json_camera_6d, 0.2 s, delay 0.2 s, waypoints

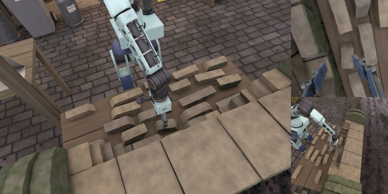R 74 102 822, 10 59 80, -34 -74 58, 72. Base. Camera 919, -10 -57 -81
{"arm": {"position": [0.074, 0.102, 0.822], "rotation": [-0.934, 0.333, -0.126, -0.342, -0.739, 0.581], "gripper": 0.072}, "base": [0.000, 0.000, 0.000]}

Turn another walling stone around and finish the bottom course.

{"arm": {"position": [0.162, 0.058, 0.863], "rotation": [-0.932, 0.339, -0.127, -0.347, -0.737, 0.580], "gripper": 0.072}, "base": [0.000, 0.000, 0.000]}
